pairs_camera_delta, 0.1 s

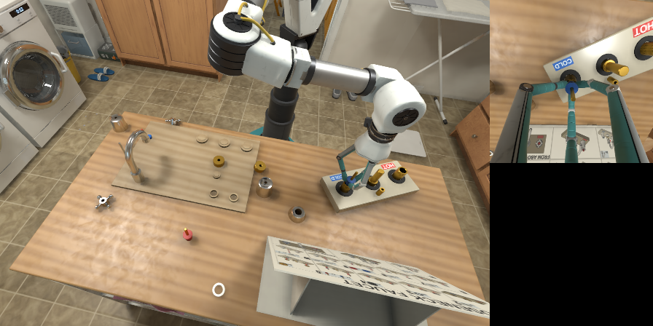R 323 55 740, 0 60 80, 80 48 -37, 14, tips 0 -14 199, 12 8 199, -10 6 199. Base. Camera 698, 5 -59 -81

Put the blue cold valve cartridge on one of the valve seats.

position x=+0 y=+0 z=+1 grip=-14 thumb thumb_x=-1 thumb_y=+5 thumb_z=-2 index index_x=-8 index_y=-6 index_z=-3 middle middle_x=+7 middle_y=-3 middle_z=-3 | base forward=+0 left=+0 turn_left=+0.0
